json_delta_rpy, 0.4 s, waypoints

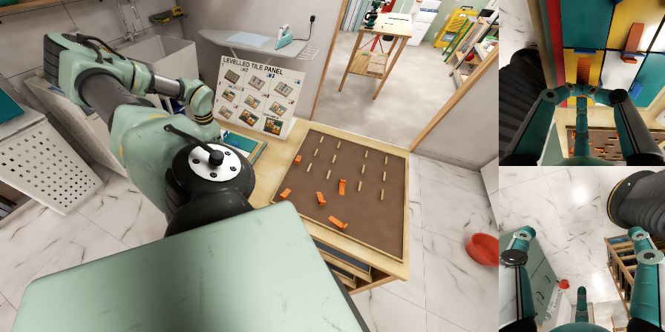R 344 -476 267, 0 0 -100, 0 100 0, 142, tips 0 -82 147, 71 41 147, -71 41 147. L 92 623 93, 6 -7 -100, 24 97 -5, 2, tips 0 9 145, 7 -1 144, -10 -6 146. Base. Head 71 50. Camera 47 73 644, 21 61 -76, 95 -33 0

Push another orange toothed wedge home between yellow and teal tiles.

{"right": {"position": {"x": -0.1, "y": -0.1, "z": 0.0}, "rotation": {"roll": 0.0, "pitch": -0.1, "yaw": 0.0}}, "left": {"position": {"x": 1.7, "y": -0.4, "z": -6.2}, "thumb": {"thumb_x": -1.0, "thumb_y": -12.2, "thumb_z": -7.1}, "index": {"index_x": -17.8, "index_y": 5.0, "index_z": -11.0}, "middle": {"middle_x": 18.3, "middle_y": 13.6, "middle_z": -13.0}}, "base": {"forward": -0.5, "left": 0.4, "turn_left": 0.0}, "head": {"pan": -0.1, "tilt": 0.0}}
